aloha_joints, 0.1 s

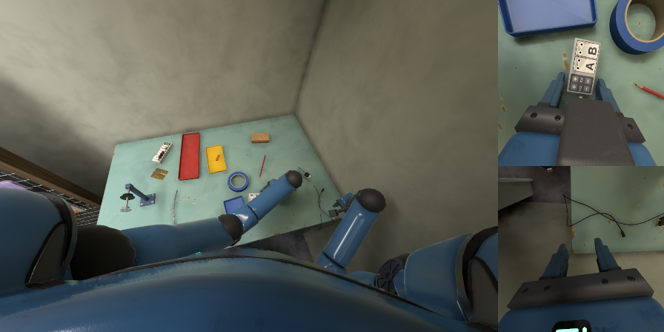R joints 31 -10 128 0 -108 28, 351 -376 100, 16 -10 -98, 84 53 9, 50. L joints -46 24 66 -19 -112 137, 418 -42 18, -4 47 -88, 100 7 0, 60. Torso joints 700. Base. Camera 99 5 812, 53 4 -84, 8 -100 0
[-0.809, 0.424, 1.159, -0.327, -1.954, 2.385, 0.64, 0.536, -0.169, 2.236, 0.001, -1.876, 0.480, 0.53, 0.700, 0.000, 0.000, 0.000]

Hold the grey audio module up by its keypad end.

[-0.810, 0.424, 1.159, -0.326, -1.954, 2.385, 0.21, 0.537, -0.169, 2.235, 0.001, -1.876, 0.480, 0.53, 0.700, 0.000, 0.000, 0.000]
